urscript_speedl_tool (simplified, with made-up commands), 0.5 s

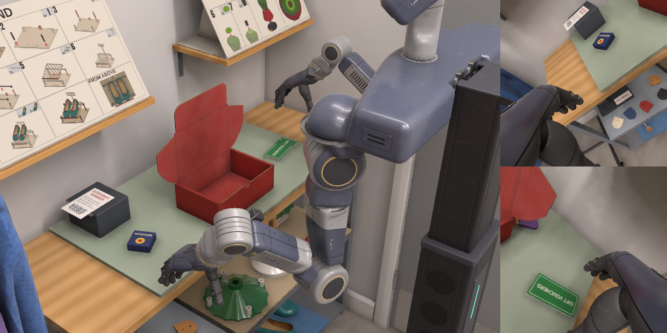R 131 861 1687, 0 100 0, -85 0 52, 96, tips 15 -12 123, 21 106 124, 4 106 125, -13 107 122, -28 104 102. L -112 900 965, 0 100 0, 79 0 -61, 96, tips 15 12 123, 21 -106 124, 4 -106 125, -13 -107 122, -28 -104 102. Base. Camera 1033, 0 53 85, 100 0 0

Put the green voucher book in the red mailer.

right: speedl(in_tool([0.000, 0.001, 0.100, 0.00, 0.00, 0.00]), a=5)
right: rq_move(0)
right: set_thumb([0.000, 0.000, 0.000])
right: set_index([0.000, 0.000, 0.000])
right: set_middle([0.000, 0.000, 0.000])
right: set_ring([0.000, 0.000, 0.000])
right: set_little([0.000, 0.000, 0.000])
left: speedl(in_tool([0.000, 0.000, 0.100, 0.00, 0.00, 0.00]), a=5)
left: rq_move(0)
left: set_thumb([0.000, 0.000, 0.000])
left: set_index([0.000, 0.000, 0.000])
left: set_middle([0.000, 0.000, 0.000])
left: set_ring([0.000, 0.000, 0.000])
left: set_little([0.000, 0.000, 0.000])
set_base([0.000, 0.000, 0.000])
